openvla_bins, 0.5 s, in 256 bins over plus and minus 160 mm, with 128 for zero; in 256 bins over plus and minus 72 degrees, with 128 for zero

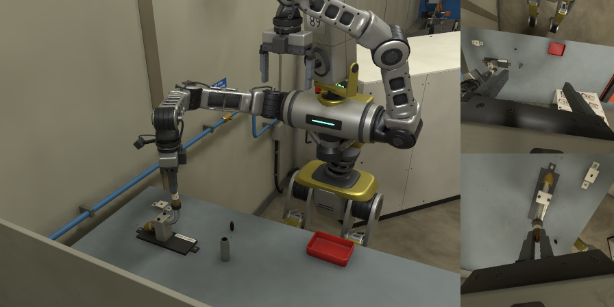R -163 94 1143, 3 89 46, -4 -46 89, 11. L 139 -182 998, 4 89 46, 82 24 -52, 110. Base. Camera 821, -4 -89 -46

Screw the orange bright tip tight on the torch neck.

128 128 128 128 143 136 0 128 128 128 128 128 128 255 128 128 128
